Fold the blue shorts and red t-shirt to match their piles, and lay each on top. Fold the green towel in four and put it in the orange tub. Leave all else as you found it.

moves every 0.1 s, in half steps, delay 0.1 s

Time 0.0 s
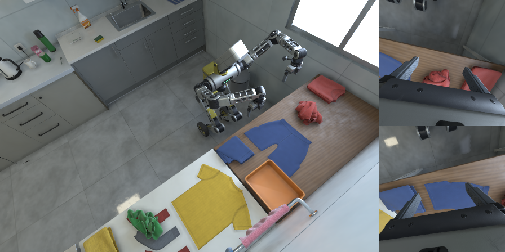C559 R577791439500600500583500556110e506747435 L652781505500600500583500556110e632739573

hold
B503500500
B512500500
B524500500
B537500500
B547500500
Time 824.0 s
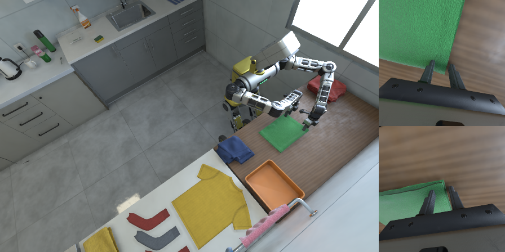C559 R651834453498599486582510556034e600756417 L675834419495599488583510555034e700753489

hold
hold
L500502500
R500502500 L500504500
R500504500 L500506500
L500508500
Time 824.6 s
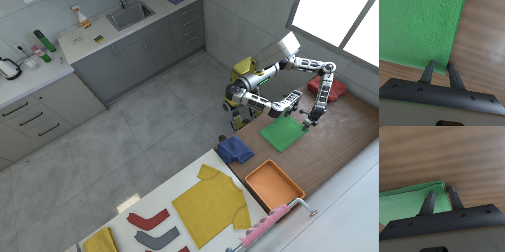C559 R651835453498599486582510556034e600757417 L675835419495599488583510555034e700753489

R500504500 L500508500
L500508500
R501504499
R500506497
hold
hold
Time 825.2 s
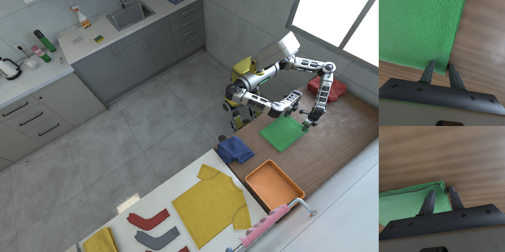C559 R651835453497599486582510556034e600758417 L675835419495599488583511555034e699754489

R501504499500502500496 L500506500500500500495
R499504499 L499506499
R497506497500500500493 L500508500501500499493
L499508499
R499504499501500499493 L500508500503500500496
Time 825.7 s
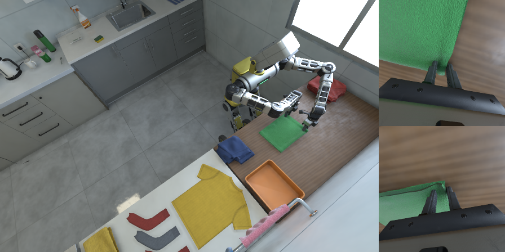C559 R651835453497599486583510555026e600758417 L674835419495599487583511555024e699754489

R497506497
R497506497500500500496 L501508501501498499494
R496506496
R497506497500500500494 L501508501501500499495
R496506496
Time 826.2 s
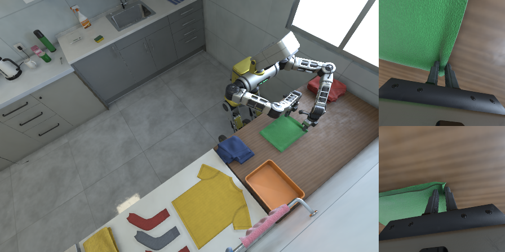C559 R650835452498599486583510555012e600757416 L674835418495599487582512556013e699754488

R497506497500500500497 L500508500501500499496
R497506497
R497506497501500501497 L500508500
R496506496
L497508500501500499495
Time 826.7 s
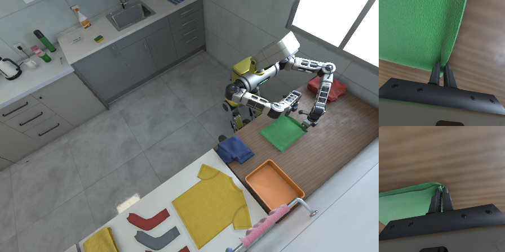C559 R650835452498599486582510556006e600757415 L673835418495599487582511555010e699754488

R496506496 L497508500501500499495
L497508500
R497506497500500500490
hold
hold
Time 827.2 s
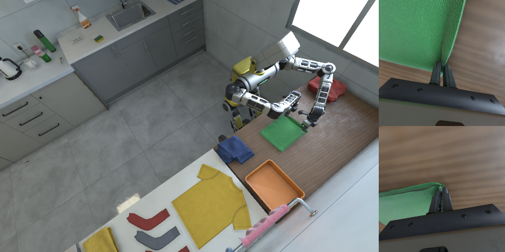C559 R649835452498599486582510556004e599757414 L673835418496599488582511556008e699754487

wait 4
R496496496 L497498497
R493484493 L493486496
R492472494500502500500 L492472494503500500500
R492466494 L492462494
R490464493 L490462493501500499500
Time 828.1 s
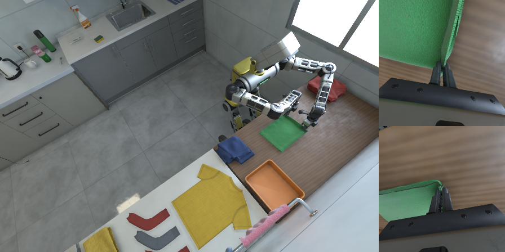C559 R648830451498599486583509555004e598755413 L672831417495599489582510556007e699752487

R487462490 L490462490503500497500
R484462490501500499500 L484462487504500496500
R479464487504500496500 L480464486503500494500
R473464484504500493500 L475466483504502493500
R470466479506500492500 L470464479507500490500e477472460
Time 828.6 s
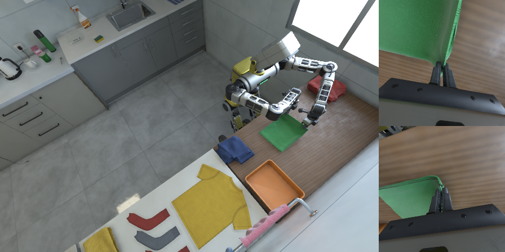C559 R644821448500599487583507555004e594749407 L668822414498600491583507556007e697748483

R469468477507500490500 L467468476508500489500e469474449
R466474477508500489500 L466472475507500487500e466480449
R463478477508500489500 L463478475506500489500e466482455
R460480475507500490500 L462480473507500490500
R459484473507500490500 L460484472508500489500
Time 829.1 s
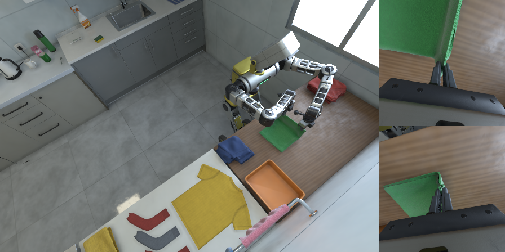C559 R636813442510599494583495556004e581744395 L659813408508600497583495556007e689742471

R458486472507500490500 L459486470506500489500
R458490472507500490500 L458490472506500489500
R459494473508500492500 L458492472507500490500
R459500473507500493500 L460500472507500490500
R462508473506500492500 L462508473506502492500
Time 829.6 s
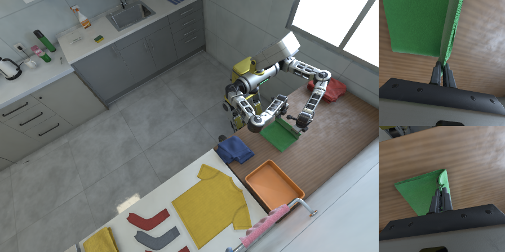C559 R623810434520598501582483555004e563743385 L647810400518598505582482555007e676740458

R462516473506500492500 L463516475506502492500
R462520473506500492500 L463522475506500492500e441514463
R462524476504500493500 L463524475503500492500e442516468
R465526479506500494500 L465526476503500492500e442518473
R467528479506500494500 L470528479504500493500
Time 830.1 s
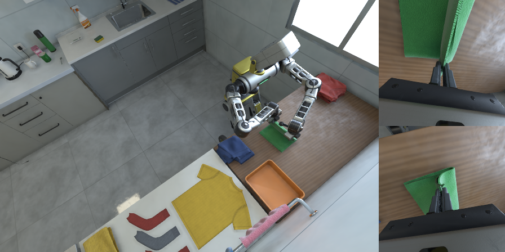C559 R614814428527596505581475554004e544747381 L638814393525596509580474554007e661744448

R469528480504500493500 L470528479504500493500
R470532482504500493500 L472532480503500494500
R473532482504500496500 L473532482503502494500
R477528483504500496500 L477528483503502494500
R483522489 L483522489
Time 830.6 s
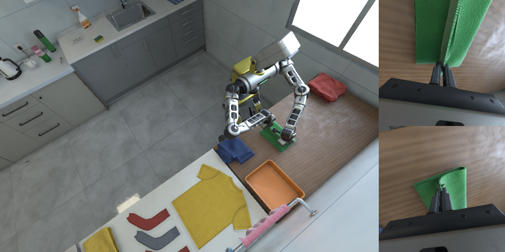C559 R606822422532594509579469553004e528753381 L629822388530594513579468553007e646751443

R489512494500500497500 L492512494500500497500
hold
R500500500
hold
R500502500 L499502499
R493506496500500503500 L493506493500500503500
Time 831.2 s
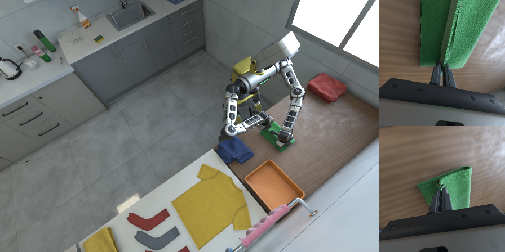C559 R603825420533594509578467553004e524755382 L627825386532594513578466552007e640755442

R483510492 L487510490497500506500
R480514489499500504500 L483510489496500504500
R479514490497500506500 L483510489496500504500e490524501
R483514492497500506500 L484512490497500506500e494528503
R486512492497500506500e501496499 L490512493497500506500e499516504
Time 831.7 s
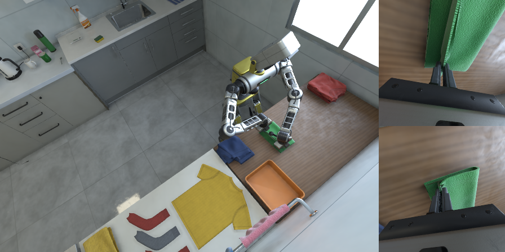C559 R599828418530595508580471553004e521755382 L623828384528595511579471553007e637758442

R487510493497500506500 L490510493494500506500e501508501
R489508494497500506500 L492508492494500506500e501508501
R493508496 L494508494
R497506497 L497504497
R497502500499500501500
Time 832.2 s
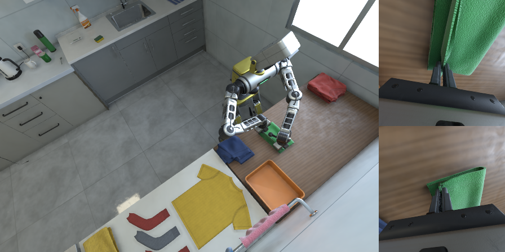C559 R596830416526596506581475553004e521755382 L621830382524597508581476554007e637761442

R499502501
L501502499
hold
R500500500500500500516 L500502500500500500513
R497500500
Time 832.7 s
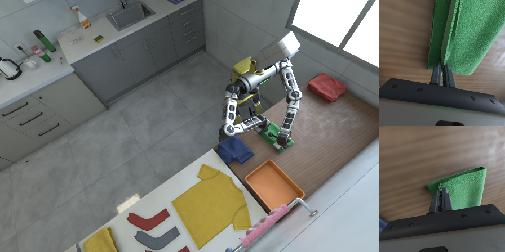C559 R596830416526596505581475554004e521755382 L621830382524597508581476554007e637761442

R496500499499498501514 L499502499499500501519
R494498497499498504500 L494498497497500503500
R494494494497500506513 L493494496497500506513
R492494492496500504500 L493494496496500507500
R492494494496500504500 L494494497497500506500
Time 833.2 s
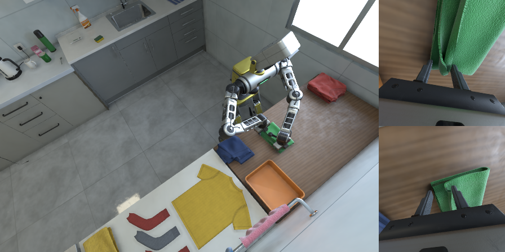C559 R595830415523597504581479554047e521754382 L620830382521598506581479555045e638761442

R493494496497500506500 L496494496496500504500
R496490496497500506500 L496492496496500504500
R497478497 L499480499499500504500
R500466500497500503500 L499466501499500504503
R500460500496500504500 L500460500497500503500
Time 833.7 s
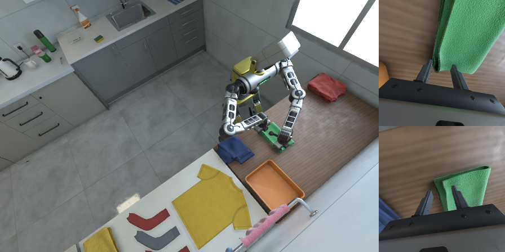C559 R593826414520598501582483555047e521752382 L619826381517598503582484555045e641760442

R501460501497500506500 L500458500497500503500
R500460500499500504500 L500460500499500504500
R500462500499500504500 L500462500499500504500
R500478500 L500478500
L500492500
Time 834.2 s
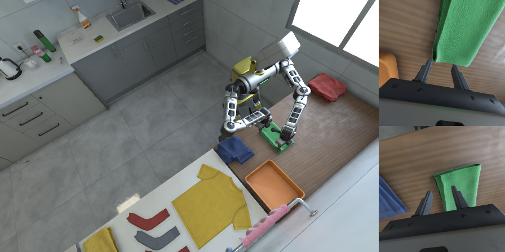C559 R594815415516599499582488555047e523746382 L619816381514599501582488555048e646754443

R500500500
hold
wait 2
R499496490497500500500 L514496514496500501500
R496492482496500499500 L528490531490500501497
R494490475496500499500 L541484544487500501500e595480535
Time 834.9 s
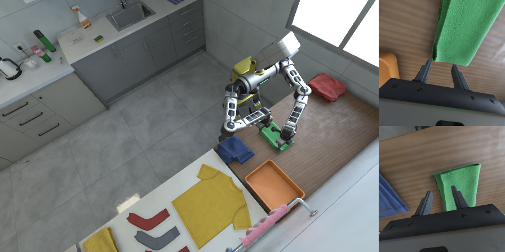C559 R593815414516599499582488555047e523745382 L619815381514599501582488555048e650753444

R491488472496500499497 L544482549486500503500e593478540
R493488467494502500500 L548482554486500503500e592482549
R496488467494502500500 L551482557486500503500e589488558
R503486466493500499500 L550480558484500504500e583488564
R507488467493500499500 L548482559484500504500e576490568
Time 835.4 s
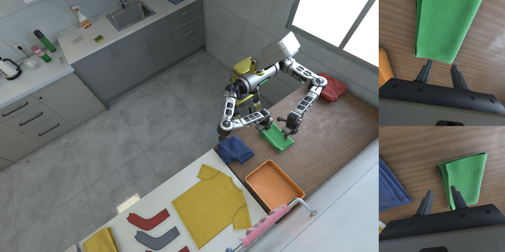C559 R592812406517598494583490555044e517743383 L632810395512598486583498556045e675749456

R518490465492500500500 L544486555484500501500e565488568
R530490462492500500500e524492496 L537488551484500501500e554494565
R544488456490500499500 L530492549486502503500
R554486449487500499500 L525492548486504503500
R562490446489500500500 L521496549486506500500
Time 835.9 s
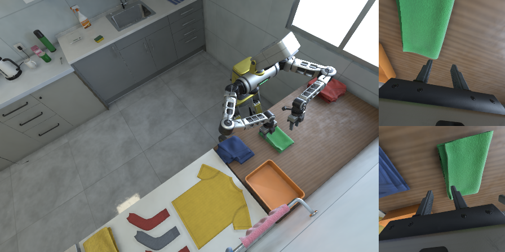C559 R598808396518597486582493556044e521741382 L643806410509595471583509555045e692747474

R566490445489500500500 L520496548483508500500
R566490450487502501500 L517496548483508500500
R566492456487502501500 L514496548484508501500
R562492466489500500500 L513496544486510500500
R558494476490500501500 L511498540489510500500
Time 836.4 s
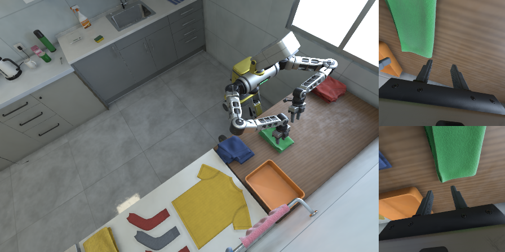C559 R616806382516596475583500556044e537739381 L648805423506590456586518547045e701749493

R557496491490502504500 L507498533492508500500
R559496503490502504500 L507498524492504500500
R565496514490504504500e582490520 L504498513
R572498521490506504500
R581498527492508506500 L500500500
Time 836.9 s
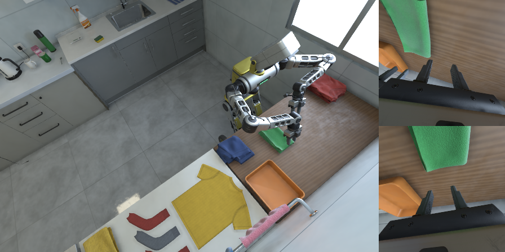C559 R630805380513594468583507555044e556738384 L650804431503585448589521541045e704750505

R582498531493510504500
R582496534493510504500
R581498535490508504500
R574498534490508504500
R565498531493508504500
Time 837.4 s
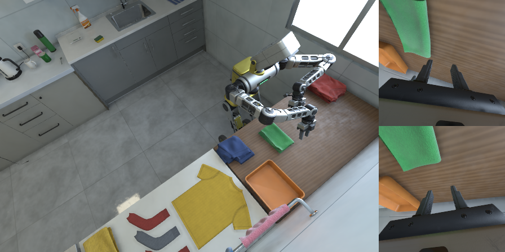C559 R652804388505592460587515546044e582740397 L650804431503585448589521541045e704750505

R554498523496506501500
R540500517496504501500
R521500510
hold
hold
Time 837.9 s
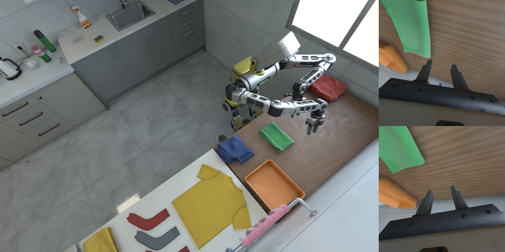C559 R667804395499589455589521540044e596743410 L650804431503585448589521541045e704750505

hold
hold
B499500504
B498500513
B496500522
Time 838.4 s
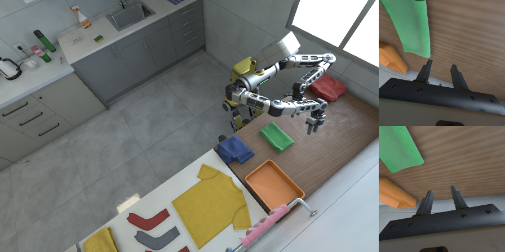C559 R667804395500589455589521541044e596743410 L650804431503585448589521541045e704750506

R501500501 L501500501 B495500531
R501500501 B494500540
R501500501 B493500548
L501500501 B491499555
B490499561
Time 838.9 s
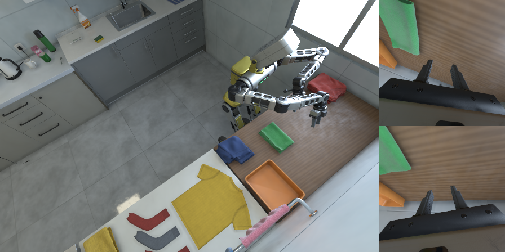C559 R679804412507589455582521553044e606743416 L657804446511585449582521554045e700750524

R500498503 B489499567
B488500572
R501500501 B488499576
B488499579
L500500500 B487499581
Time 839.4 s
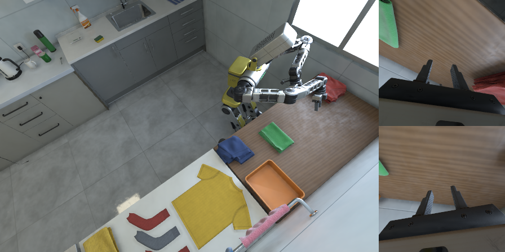C559 R693804448518589459565521573044e621743431 L663804474524585454565521573045e684750560

B487499582
B487499582
B487499580
B488499577
B489499574
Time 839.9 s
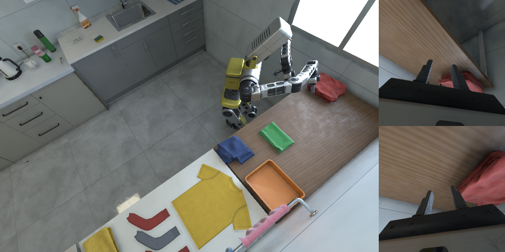C559 R698804486529589465542521588044e634743453 L662804503536585462542521588045e655750595

B489499570
B490500565
B491500558
B492500551
B493499544
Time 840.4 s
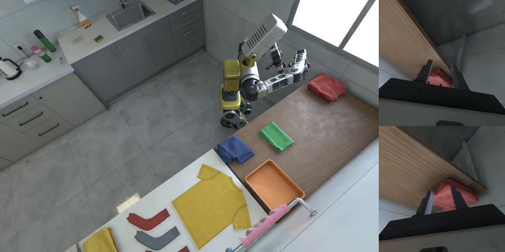C559 R692804524537589474517521596044e639743473 L653804531545585473516521596045e623750616

R500500497 L500500497 B494499536
B495500527
B497500517
R501500499 B499500508
L501500499 B494500502
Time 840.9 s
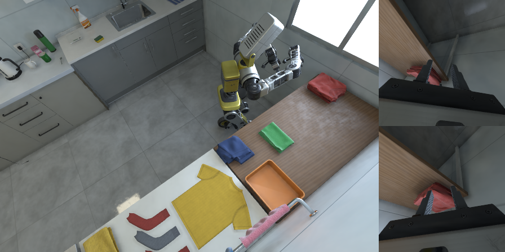C559 R687804538540589478506521598044e640743483 L647804541547585478506521597045e607750623

B481500500
B465500500
B453500500
B447500500
B448500500
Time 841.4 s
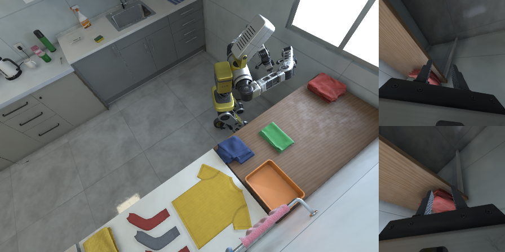C559 R671804536540589479506521598044e627743482 L631804539547585478506521598045e594750622

B457500500
B471500500
B487500500
B498500496
B502500487
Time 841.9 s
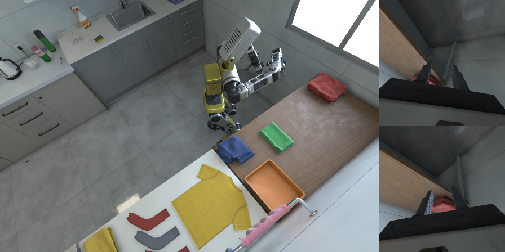C559 R654803535540589479506521598044e607743480 L614804538548585479506521598045e574750620

B501500477
L499500499500502500500 B500500467
R499500499 B500500458
L501500499 B500500449
B499500441
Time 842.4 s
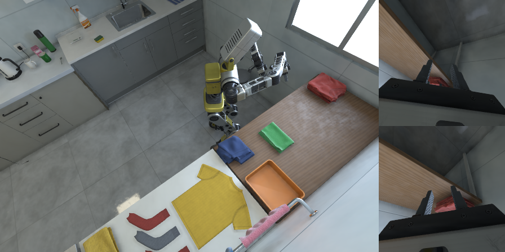C559 R658804519537589474517521596044e605743472 L618804527544585473518521596045e585750614

R500498497 B499500435
B500500430
B500500425
B500500422
L499500499 B500500420
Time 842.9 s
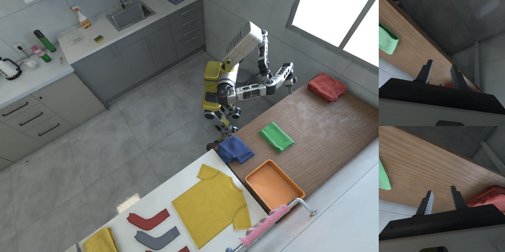C559 R658804488530589466539521590044e595743452 L621804504537585463540521589045e611750595

B500500419
B500500420
B500500422
B500500425
B500500429
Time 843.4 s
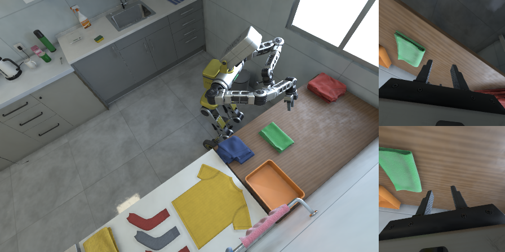C559 R645804445518589459566520572044e576743433 L616804472523585453566521572045e635750565

B500500435
B500500442
B500500450
B500500458
R501500501 L501500501 B500500467
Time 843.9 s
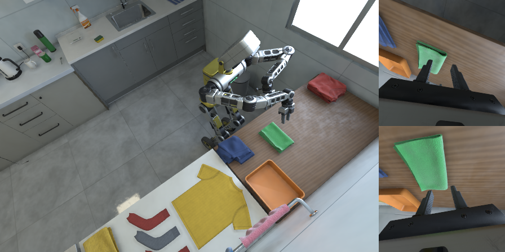C559 R629804419508589456581520556044e559743422 L607804452512585450581521555045e646750537

B500500476
B500500486
R501500501 L501500501 B503500495
B514500500
R501502501 B529500501
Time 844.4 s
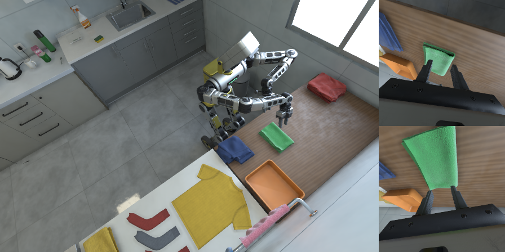C559 R625803412505589455584520550044e553743420 L604804447509585449584521550045e649750527

B542500501
B546500500
L500500500 B540500500
B526500500
hold
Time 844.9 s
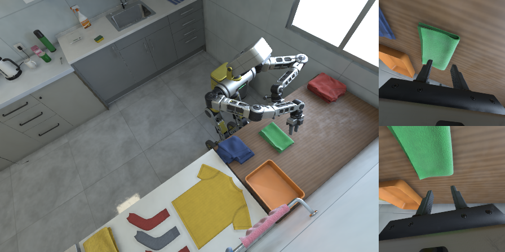C559 R638804397505589455584521551044e566743405 L617805432509586449584521550045e661750512

hold
hold
hold
hold
hold
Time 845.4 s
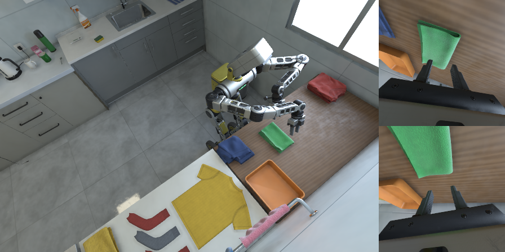C559 R639804396505589455584521551044e567743403 L618804430509585449584521550045e663750511

R501516501 L500516500
R504534501 L503534500500498500500
R506548503500498500500 L503546500
R504554501 L501552501500498500497
R506558500500498500500 L501556501
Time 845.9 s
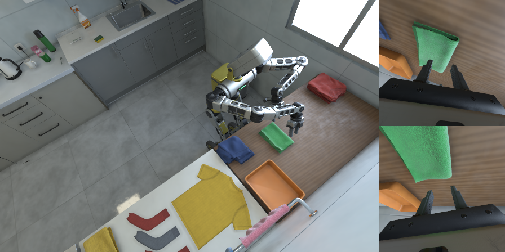C559 R640811396505589455583521551044e568746404 L619812430509585449583521551045e663754510

R506558500 L504556501500498500500
R506550503500498500500 L503550500
R503542500 L503542500e497514494
R503534500 L501534499e497512494
R501530499 L501528499e497514497
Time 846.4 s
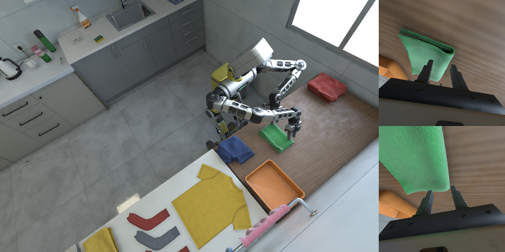C559 R641824397506589455583521552044e570755408 L619824430510585449583521552042e662761510

R500524500 L500524500e496514496
R499522499 L500520500
R499518499 L501518499
R501512499 L501514499
hold
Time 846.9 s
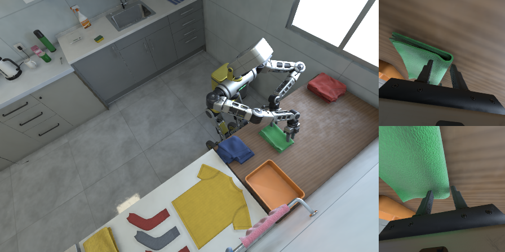C559 R641831396506589455583521552044e570759409 L620831430510585449583521552042e661764509

R500502500
L499500499
hold
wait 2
R500502500 L500502500
R500506497 L501504499
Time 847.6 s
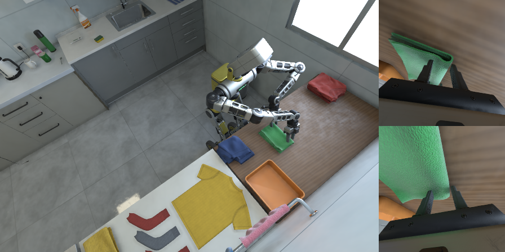C559 R641832396506589455583521552044e570760410 L620832430510585449583521552042e661765509

R500506497 L500504497
R500506497 L500504497
R500504497 L501504499
R500504497 L501504499
R501506496
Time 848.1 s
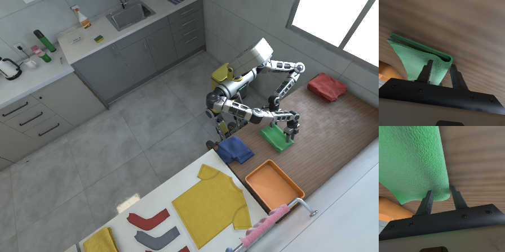C559 R641833396506589455583521552044e570761410 L620833429510585449583521552042e661765508

L501502499
R501504499 L501502499
R500504497500500500490 L500502497501498499495
R499504499500500500490 L499504496
R497504497 L499502496500500500492
